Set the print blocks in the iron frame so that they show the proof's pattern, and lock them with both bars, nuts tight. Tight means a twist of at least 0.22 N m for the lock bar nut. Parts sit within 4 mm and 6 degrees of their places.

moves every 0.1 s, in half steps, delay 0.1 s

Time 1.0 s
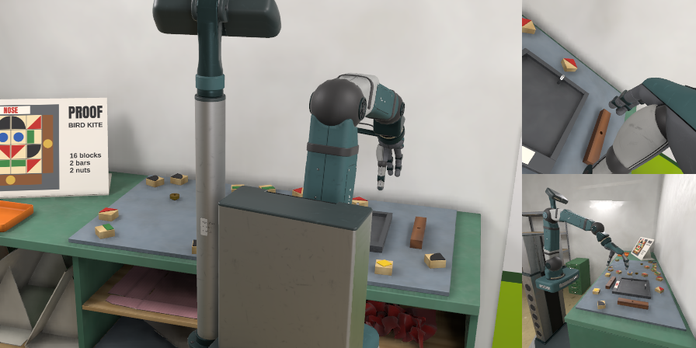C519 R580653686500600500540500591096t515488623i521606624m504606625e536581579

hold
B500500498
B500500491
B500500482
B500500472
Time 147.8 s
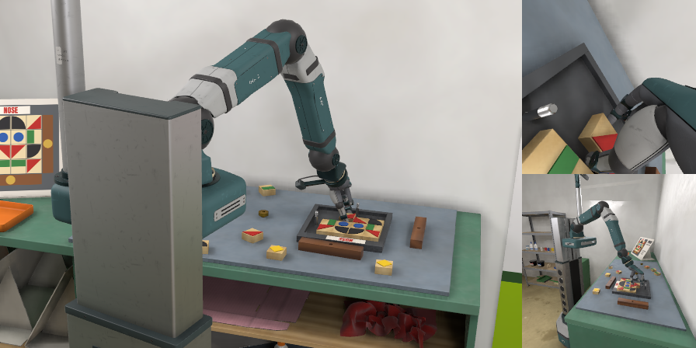C519 R562694722531595492527500596028t515517624i515576625m506545564e514567663

Rm500500506
R500500500498500501500m500500505
R499498503493500507500m500499504
R500494504485502514500
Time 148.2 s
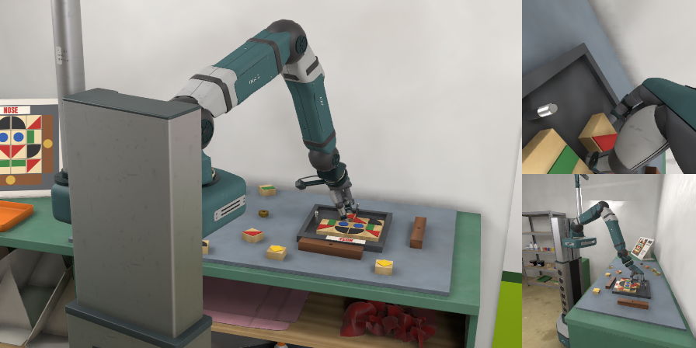C519 R562694722530595492527500596028t515517624i515577625m506544571e514567663

R501490509478502521500m500500501
R501488509472502524500
R501488509472502524500m500500501
R500490504476502519500
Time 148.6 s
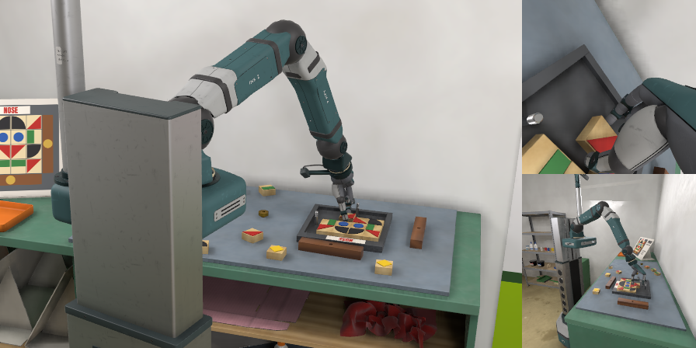C519 R561693723518596477527518595028t515517624i515577625m506543574e514568663

R499494494486502511500
R498500482
R497500476
R499502475
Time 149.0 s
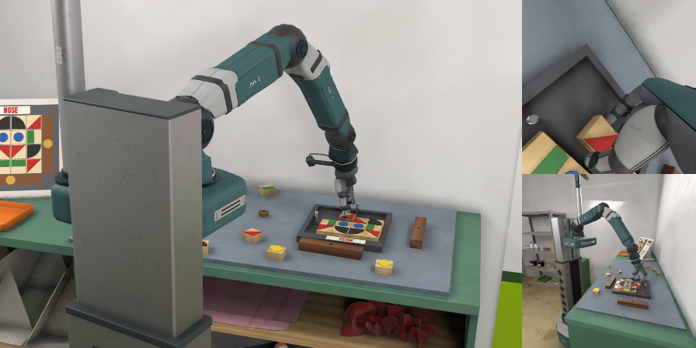C519 R561691722509594466526531592028t515517624i515577625m506543574e514569664

R499502475499498498500
R498502478
R498500485
hold
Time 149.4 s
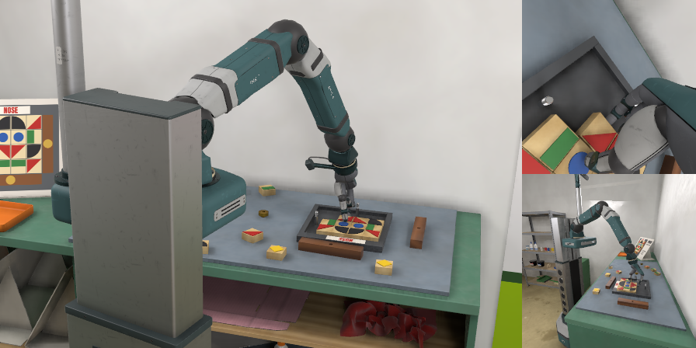C519 R560692717510594466525530592028t515517624i515577625m506543574e515567662

Ri501498500
hold
Ri501497500
R503500505
R504498514i500496499
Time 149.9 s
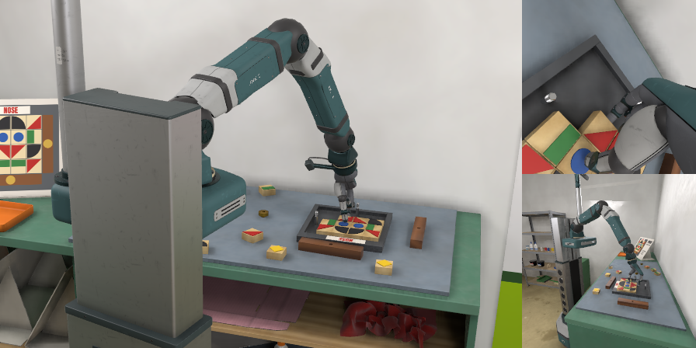C519 R560691716510594466525531592029t515517624i515579626m506543574e515566662

R503498512
Ri499500500
Ri500502500
hold
Ri500501500
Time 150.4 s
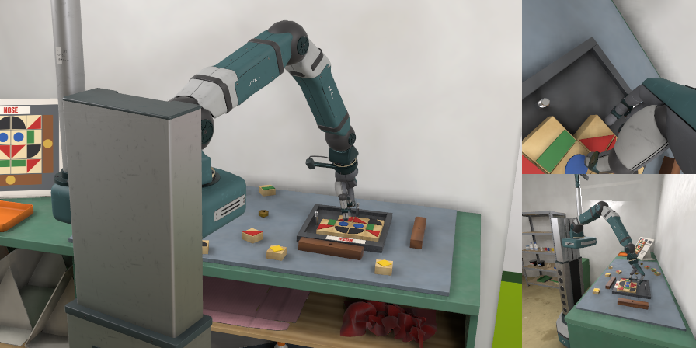C519 R561691718510594466525531592028t515517624i515577625m506543574e515567662

R500492500e500492500
R500476500e500476500
R500460500e500460500
R500448500e499450498
R500444500e498448497
